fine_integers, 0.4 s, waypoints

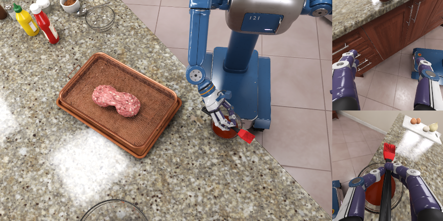R 650 -106 90, 52 64 -57, 85 -42 31, 5, tips 0 -13 145, 12 1 144, -12 16 147. L 515 316 57, 28 -73 -63, -96 -20 -19, 126, tips 0 75 145, 12 -74 147, -12 -74 147. Camera 1082 -238 1098, -41 -10 -91, -13 99 -5
64975,-10569,9001,-20829,-15490,-13197,458,0,-1326,14478,1152,121,14355,-1152,1562,14711,51485,31558,5715,18837,-16843,10707,12610,0,7510,14547,1152,-7405,14656,-1151,-7404,14656

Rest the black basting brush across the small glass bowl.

64040,-10787,7010,-20838,-15513,-13097,0,0,-1078,14381,1152,458,14459,-1152,713,14412,51582,31569,5623,18861,-16843,10692,12610,0,7509,14547,1151,-7406,14655,-1151,-7406,14655
